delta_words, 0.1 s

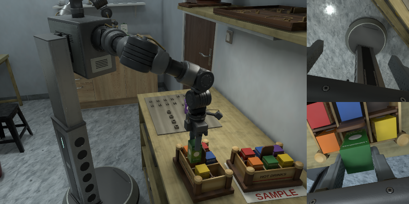R 155 579 748, 0 100 0, 24 0 -97, 42. L -309 353 1562, 0 100 0, 69 0 -72, 110. Base. Camera 770, -1 46 89, 100 2 0

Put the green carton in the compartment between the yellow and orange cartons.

R down 5 away 1 tipaway 0 close 10 L down 1
